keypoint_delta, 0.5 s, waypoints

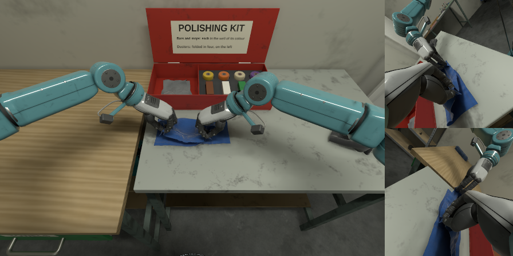R 53 480 354, -1 100 5, -99 -2 13, 0, tips 16 45 122, 21 53 123, 4 54 124. L -93 463 364, 0 100 9, -100 0 0, 0, tips 15 -43 122, 21 -56 125, 5 -55 124. Base. Head 0 52. Camera 1353, 0 78 62, 100 0 0

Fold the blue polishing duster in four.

R506483508503500509503500506t502509496i499493497m500497499 L505497502t502489496i499510496m500503499 B500500500
